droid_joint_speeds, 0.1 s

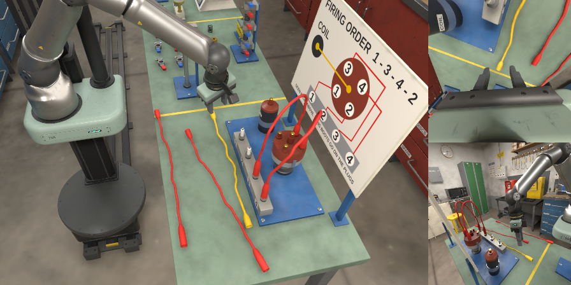R joints -54 34 17 94 7 54 39, 208 521 102, -24 9 -97, 40 -90 -18, 44. Torso joints 472. Base. Camera 978 342 832, -64 14 -76, 21 98 1

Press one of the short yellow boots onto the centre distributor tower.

[-0.10, 0.18, -0.04, -0.11, 0.22, 0.24, 0.48, 0.60, 0.000, 0.000, 0.000, 0.00]
